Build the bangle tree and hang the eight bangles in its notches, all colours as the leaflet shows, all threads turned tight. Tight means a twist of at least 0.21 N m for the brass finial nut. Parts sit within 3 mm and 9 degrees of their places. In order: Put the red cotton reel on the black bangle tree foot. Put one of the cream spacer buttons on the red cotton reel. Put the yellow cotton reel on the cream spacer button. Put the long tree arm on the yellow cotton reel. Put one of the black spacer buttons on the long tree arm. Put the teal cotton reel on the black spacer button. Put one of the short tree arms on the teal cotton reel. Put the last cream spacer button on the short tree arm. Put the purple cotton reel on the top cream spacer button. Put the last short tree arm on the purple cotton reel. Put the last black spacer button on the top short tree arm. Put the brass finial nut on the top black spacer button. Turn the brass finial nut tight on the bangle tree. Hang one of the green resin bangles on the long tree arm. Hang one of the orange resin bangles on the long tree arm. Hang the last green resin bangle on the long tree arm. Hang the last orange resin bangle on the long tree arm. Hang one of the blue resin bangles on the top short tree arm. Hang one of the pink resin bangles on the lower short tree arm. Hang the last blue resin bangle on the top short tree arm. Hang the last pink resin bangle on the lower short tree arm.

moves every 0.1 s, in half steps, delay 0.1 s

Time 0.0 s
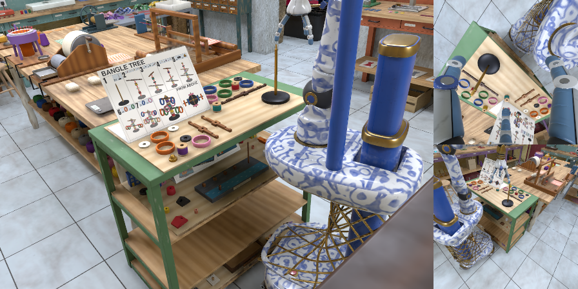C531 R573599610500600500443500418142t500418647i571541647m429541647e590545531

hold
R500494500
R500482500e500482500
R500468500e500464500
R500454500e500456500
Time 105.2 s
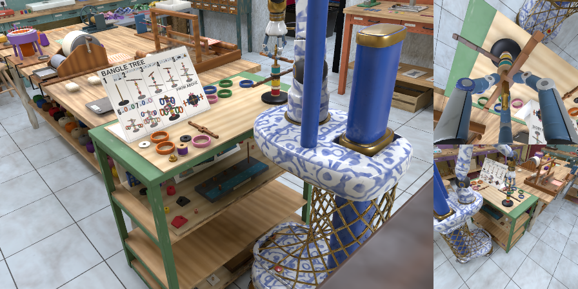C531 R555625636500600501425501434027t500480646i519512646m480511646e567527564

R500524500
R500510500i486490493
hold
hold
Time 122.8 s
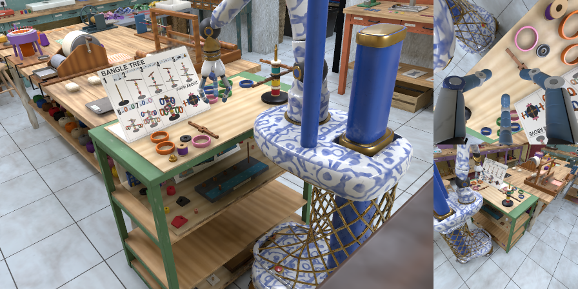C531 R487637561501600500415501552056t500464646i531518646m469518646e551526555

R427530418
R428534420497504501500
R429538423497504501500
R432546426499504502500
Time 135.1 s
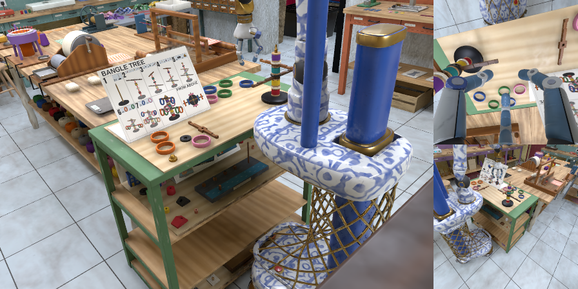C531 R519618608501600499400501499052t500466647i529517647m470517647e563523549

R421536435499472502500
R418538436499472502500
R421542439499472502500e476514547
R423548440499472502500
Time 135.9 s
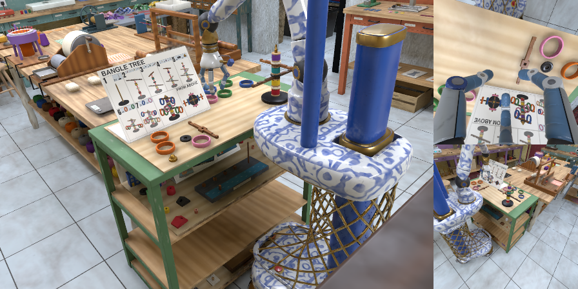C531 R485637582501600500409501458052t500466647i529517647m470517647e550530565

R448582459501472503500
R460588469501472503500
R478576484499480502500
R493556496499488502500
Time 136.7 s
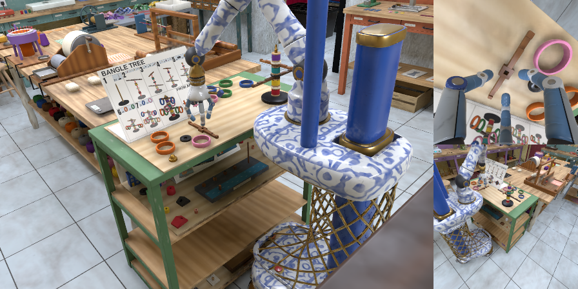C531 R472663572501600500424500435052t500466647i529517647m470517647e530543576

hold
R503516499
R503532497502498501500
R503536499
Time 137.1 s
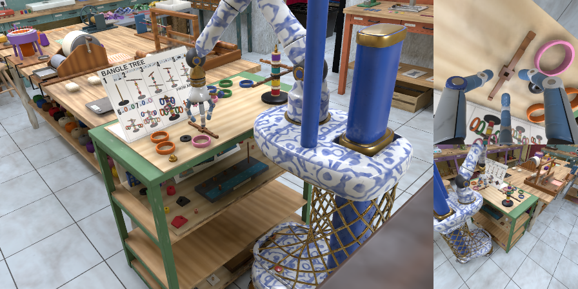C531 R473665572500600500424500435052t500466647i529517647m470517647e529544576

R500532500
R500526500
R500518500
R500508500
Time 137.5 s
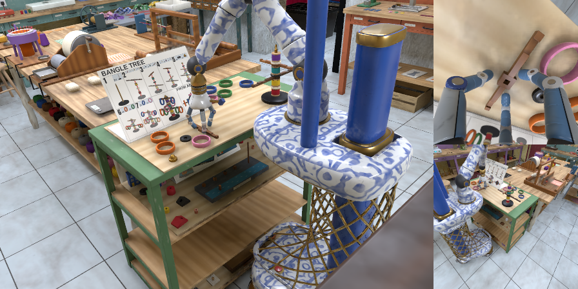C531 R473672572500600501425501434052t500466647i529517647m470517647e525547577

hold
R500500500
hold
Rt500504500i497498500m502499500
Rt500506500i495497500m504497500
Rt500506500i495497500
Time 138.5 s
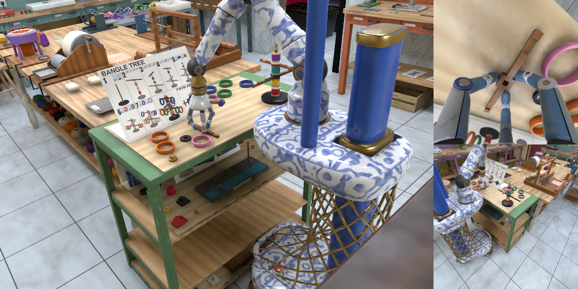C531 R473672572500600501425501434035t500476647i522513647m476514647e525547577

Rt500506500i494497500m504498500
Rt500500499i499500499m504497500
Rt500504498i495497498m503498499
Rt500509496i489493495m509494496
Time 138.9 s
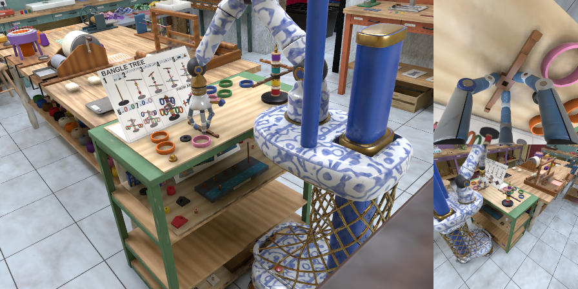C531 R473672572500600501425501434031t500478647i520512648m479513647e525547577

Rt500514494i483490491m515491492
Rt500515493i482489490m517490491
hold
Ri483489491m516491492
Rt500514494
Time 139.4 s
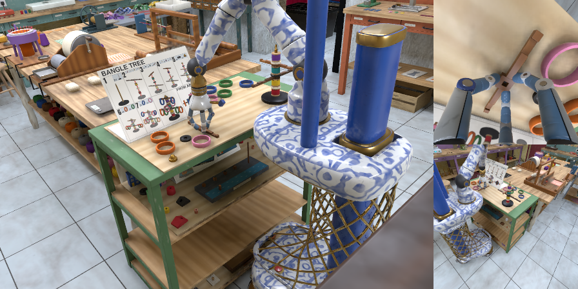C531 R473672572500600501425501434027t500480646i519511647m480512646e525547577

hold
R502496501
R504474501500504500500
R509448505499510502500
R525430519500520500500
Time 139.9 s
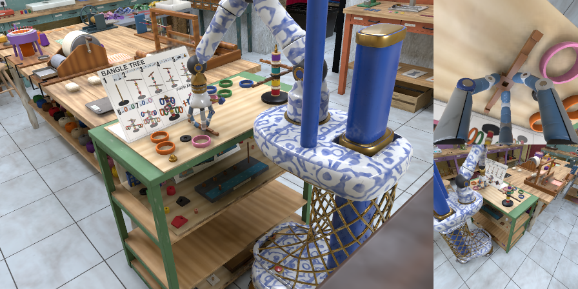C531 R473669572500600501423500436027t500480646i519511647m480512646e526546577

R541422533498530499500e572454487
R553422543498534499500e578454482
R560426548498536499500
R562430549501536498500
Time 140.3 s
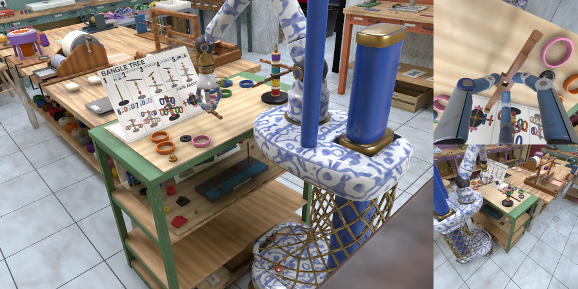C531 R483652580499600501411499455027t500480646i519511647m480512646e541536573

R565434550501534498500
R567436552498536499500
R567436552498536499500
R566436554499536497500
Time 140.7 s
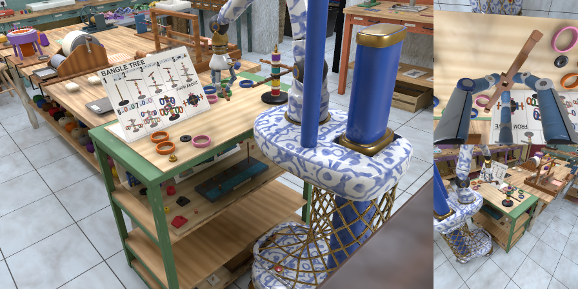C531 R497638590499600500402499480027t500480646i519511647m480512646e555528562

R568438555499536497500
R570440556501536498500
R570440556501534498500
R570440556501534498500
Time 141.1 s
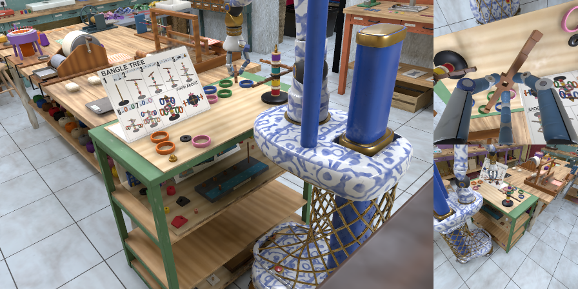C531 R511624601499600501400499506027t500480646i519511647m480512646e562524551

R569442557499536497500
R572442556498536499500
R572444556500536500500
R572444556501536498500
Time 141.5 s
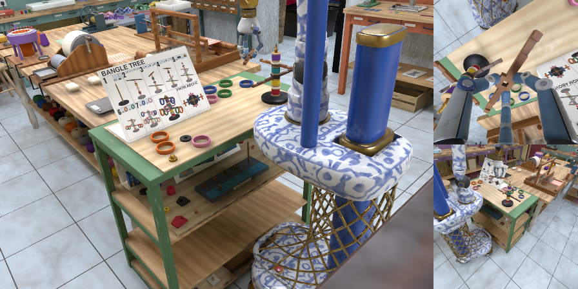C531 R527612613499600500405499532027t500480646i519511647m480512646e564523546

R572446556501536498500
R571448558501534498500i484488491m516490492
R571450558499534497500
R574452557498534499500
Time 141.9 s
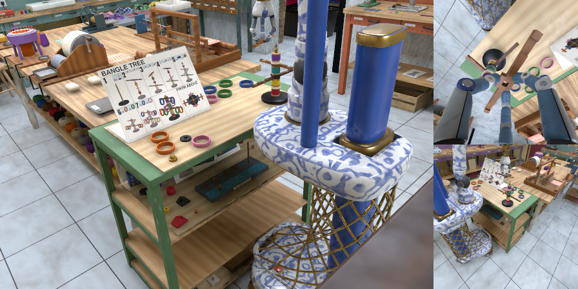C531 R542600625499600501417499556027t500480646i519511647m480512646e566523548

R572460556500534500500
R552484541501524498500
R530504525501514498500
R513508511
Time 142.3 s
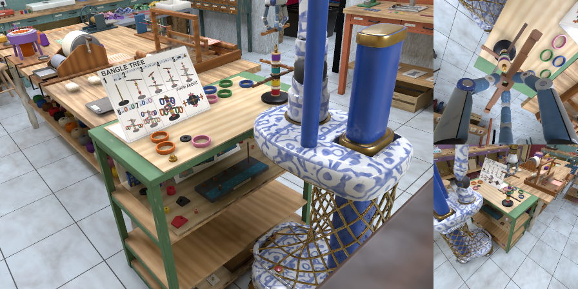C531 R555594635499600500431500572027t500480647i519511647m480512646e569524555

hold
hold
hold
hold
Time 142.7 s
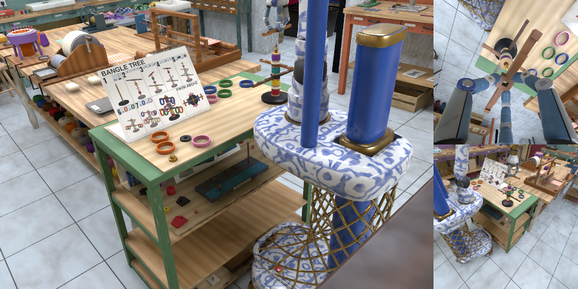C531 R556594636500600500432500573027t500480647i519511647m480512646e569524556

hold
R496524499502504501500
R496548501501508503500
R496556501499508502500
R498554499
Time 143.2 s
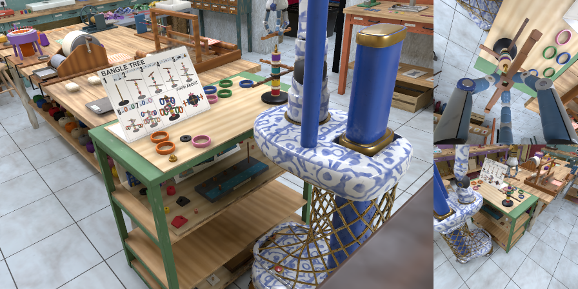C531 R555600636499600501434499575027t500480647i519511647m480512646e569525556

R498542499502502501500
R498524499
R500510500
hold
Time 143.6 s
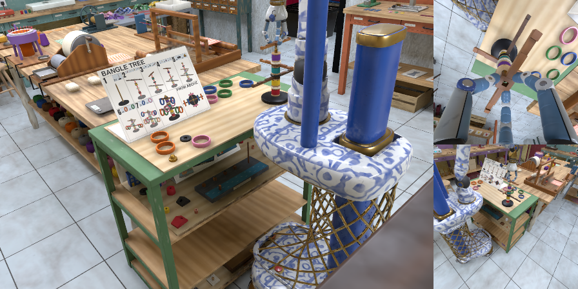C531 R555609636499600501435498576027t500480647i519511647m480512646e570525558

hold
Rm515489492
R500502500
R500512500
R500520500
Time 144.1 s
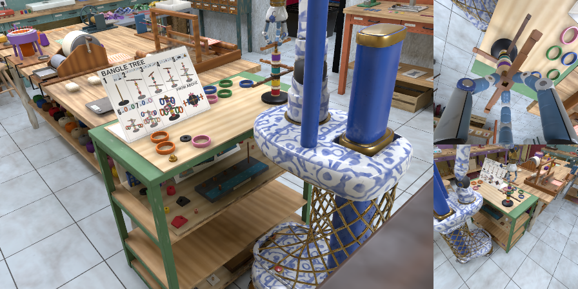C531 R555609636498600501435498576027t500480647i519511647m480512646e570525558

R500524500
R500524500
R501522498
R501518498
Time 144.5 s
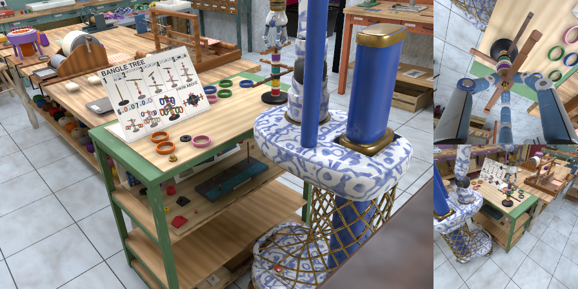C531 R555614636498600501435498576027t500480647i519511647m480512646e570525560

hold
R501502498
hold
hold
R501500498500498500500
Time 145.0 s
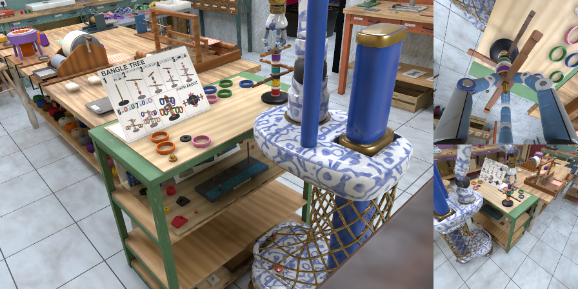C531 R555616636498600501435498576027t500480647i519511647m480512646e570526560

R501500498500496500500
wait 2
Rt500510496i488490494m512492494
Rt500504498i496497498m504497498
Rt500499500i501500500m499500500
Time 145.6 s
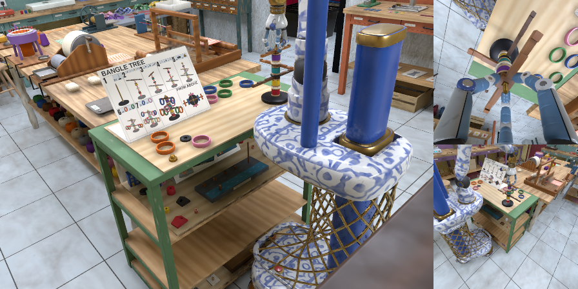C531 R555617636498600501434498575027t500480647i519511647m480512646e570526560

Rt500499500i501500500m499500500
Rt500498500i502500500m499500500
Rt500498500i502500500m499501500
Rt500493500i505502500m496502500
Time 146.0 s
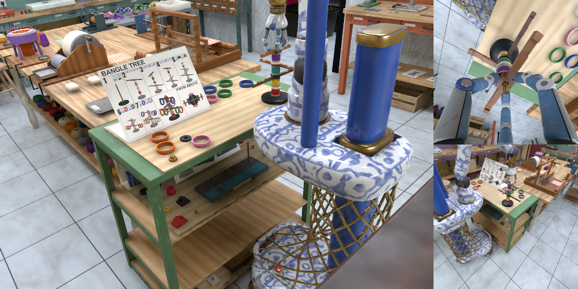C531 R555617636498600501434498575032t500478647i520513647m477513647e570526560

Rt500489500i511505499m490506500
Ri511505499m489506500
Ri506503500m494503500
Rt500498500i501501500m500499500
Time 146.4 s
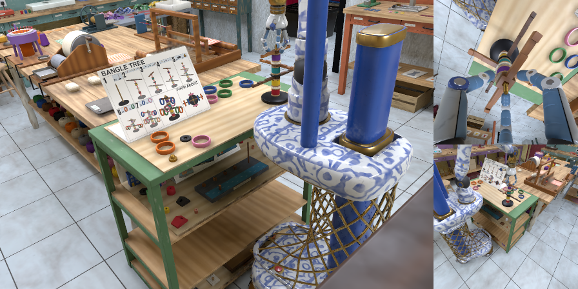C531 R555617636498600501434498575051t500468647i529516646m470518647e570526560

Rm503498500
hold
hold
R495476496t500498500i501500500m499501500
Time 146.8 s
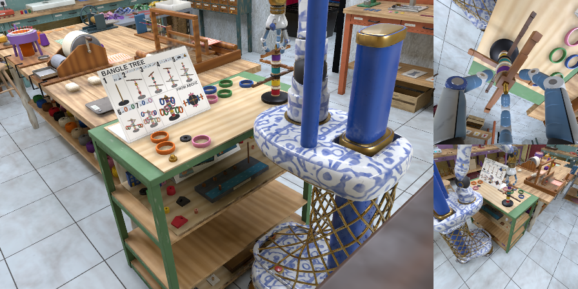C531 R555617636498600501434498575053t500466647i530518647m470517647e570526560

R485454489
R459456467
R432472445498500499500
R417488434
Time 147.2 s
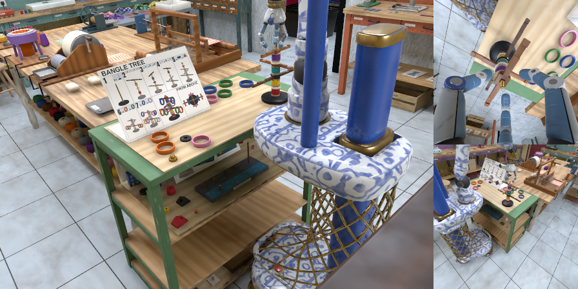C531 R551610632498600502434498575055t500464647i531518647m469518647e568524555

R415500433
R417510434
R417514434
R417516434
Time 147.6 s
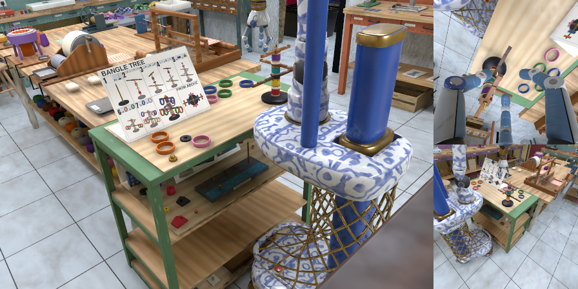C531 R533609618499600501434498575056t500464647i531518647m469518647e565523547

R417520434
R417524434497510501500
R419526434497520501500
R420528437497524501500
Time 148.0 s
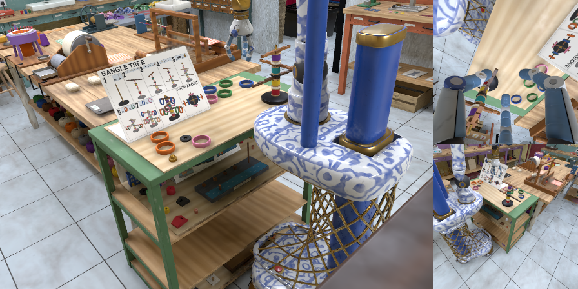C531 R515613604499600501436499577056t500464647i531518647m469518647e563523544

R420530437497524501500
R418532436499526502500e483508537
R418534436499526502500
R421536439497526501500
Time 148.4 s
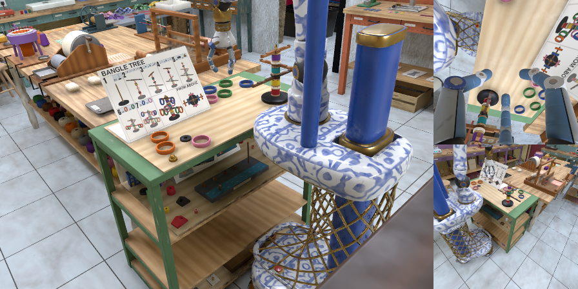C531 R497620590500600501452499587056t500464647i531518647m469518647e559524549

R422542437497526501500
R424546438499528502500
R423546440499528502500
R426550443499526502500
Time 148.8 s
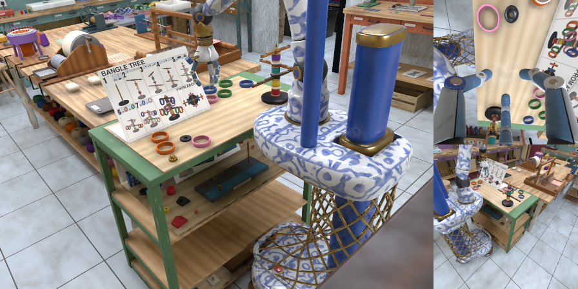C531 R480629577500600501470499595056t500464647i531518647m469518647e550528559

R428556446499526502500
R431564447499526502500
R436570451499526502500
R447580459499526502500
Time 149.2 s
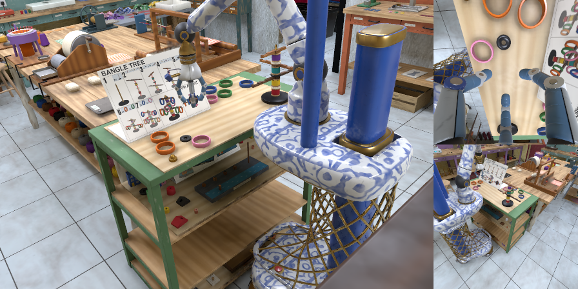C531 R465641565501600501489499599056t500464647i531518647m469518647e533535564

R458586469499526502500e432548506
R476574483499520502500
R491556495499512502500
R500528500
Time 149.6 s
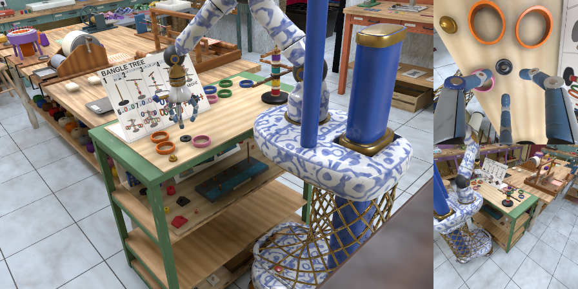C531 R455658557501600500507500600056t500464647i531518647m469518647e519545565

R499510502
R499500502
hold
R502502501
R503514497
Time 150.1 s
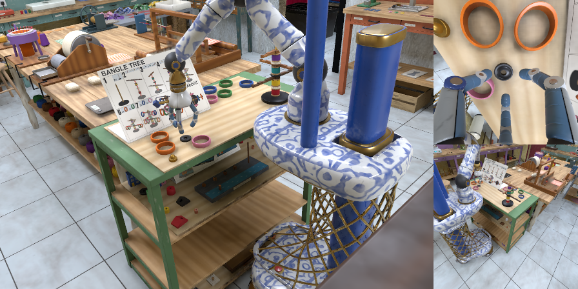C531 R455662557500600500509500600056t500464647i531518647m469518647e517547565

R504528495502498501500
R504536495
R503534499
R500526500
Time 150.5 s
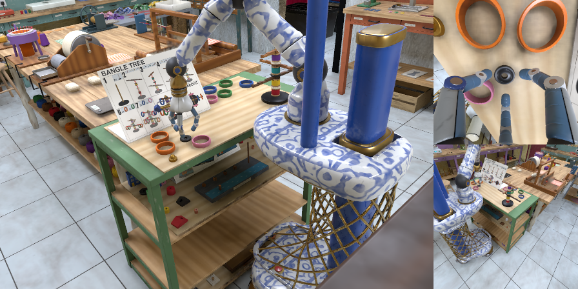C531 R456667557500600501508499600056t500464647i531518647m469518647e514549565

R500518500
hold
R502502501
hold
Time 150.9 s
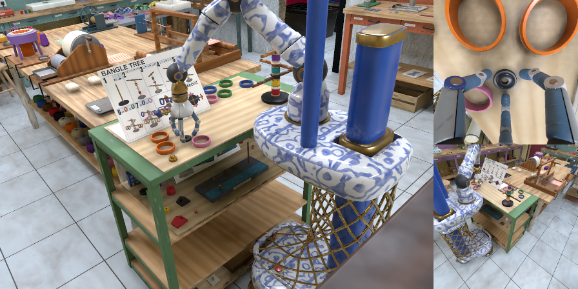C531 R456671556500600501508499600056t500464647i531518647m469518647e512551565

hold
Rt500503500i498499500m503499500
Rt500506500i496498500m504497500
Ri496498500m504497500
Rt500505500i496498500m504497500
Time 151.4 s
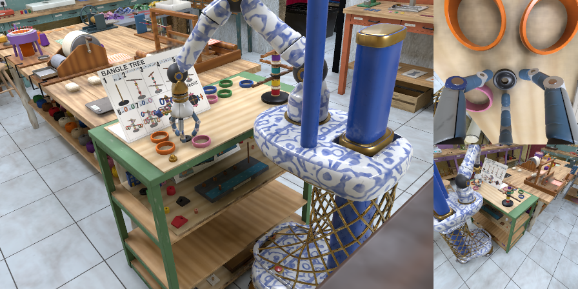C531 R456671557500600501508499600051t500467647i530517647m471517647e512551565

Rt500505500i496498500m505498500
Rt500505500i496498500m505498500
Rt500505500i496498500m505498500
Rt500505500i496498500m504497500
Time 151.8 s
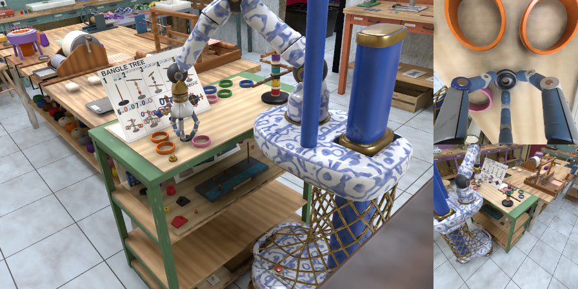C531 R456671557500600501508499600039t500474647i525514647m476514647e512551565

Rt500501500i496498500m500499500
Ri496498500
Ri496497500
Ri495497500
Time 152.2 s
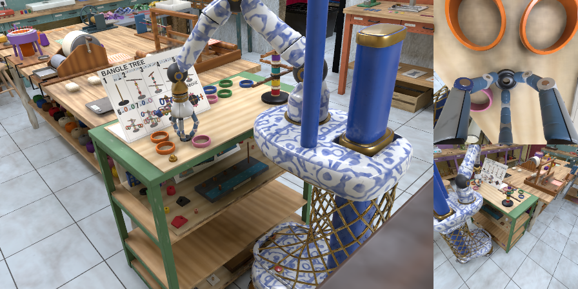C531 R456671557500600501508499600034t500476647i521512647m477513647e513551565

Ri495497500
Ri495497500
Ri494497500
Rt500501499i498499499
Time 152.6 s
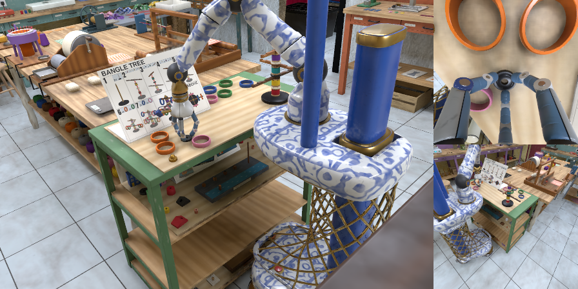C531 R456671557499600501508499600031t500476647i517509647m477513647e513551565

Rt500505498i495498497m506498498
Rt500508497i491496495m510495496
Rt500508497i488494494m513494495
Rt500508497
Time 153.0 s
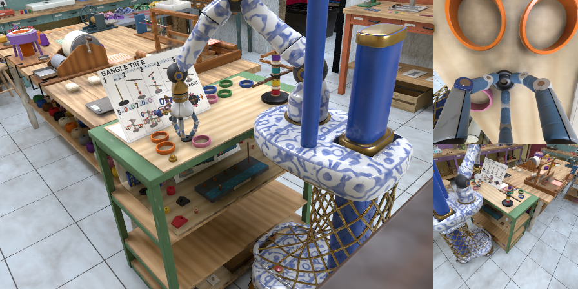C531 R456671557500600501508499600029t500478646i517508647m477513646e513551565

hold
hold
R503474503
R510446508
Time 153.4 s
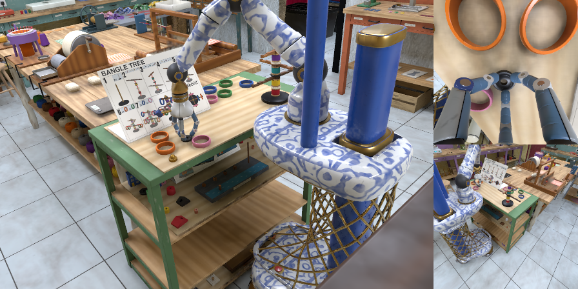C531 R456671557500600501508499600028t500478646i517508647m477513647e513551565

R530428523500502500500
R550422540498504499500e573450510
R562424553499504497500e582448509
R567428557501504498500e583452499
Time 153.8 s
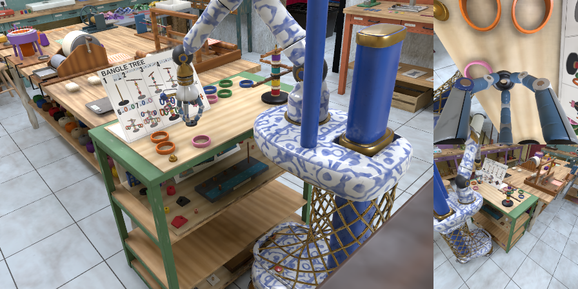C531 R464655563499600500510500600028t500478646i517507647m477513647e524541565

R570432556501504498500
R571436558501504498500
R570438560
R572438561499504497500
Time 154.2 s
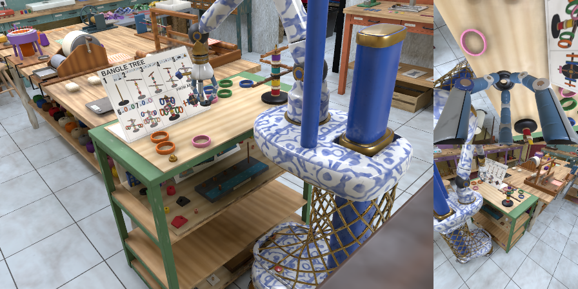C531 R479641575499600501513499599028t500478646i517507647m477513647e542531563

R574440561499504497500
R574442561501504498500
R574442561501504498500
R574442561499504497500
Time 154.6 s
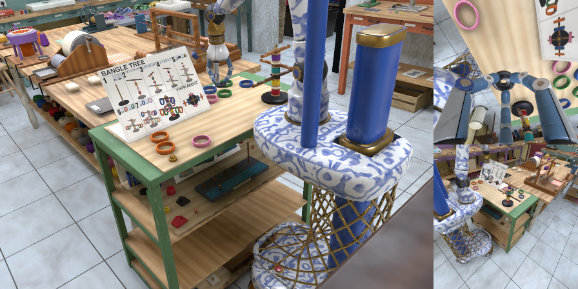C531 R495628587499600501515499599028t500478646i517507647m477513647e555525554

R574444561499504497500
R575446564501504498500
R577446564501504498500
R578446563501504498500
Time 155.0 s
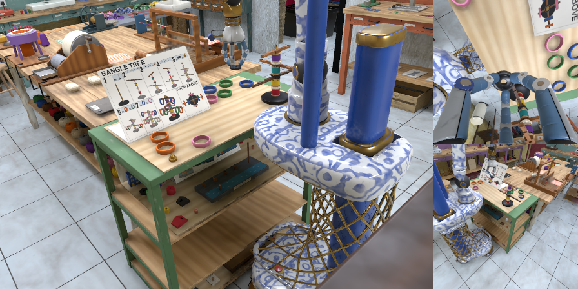C531 R511616600499600501518500598028t500478646i517507647m477513647e562523545

R577446564501504498500
R577448564501504498500
R577450564501504498500
R577450564501504498500
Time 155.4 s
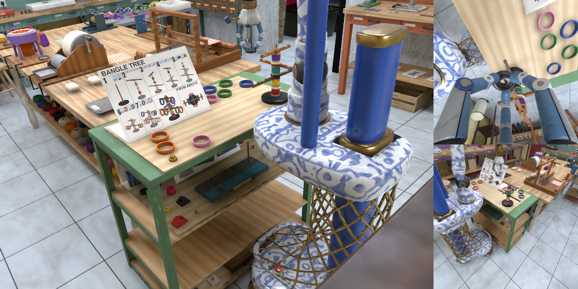C531 R527604614499600500521500598028t500478646i517507647m477513647e564523543

R579450565501504498500
R579452565501504498500
R579456565501504498500
R576462562
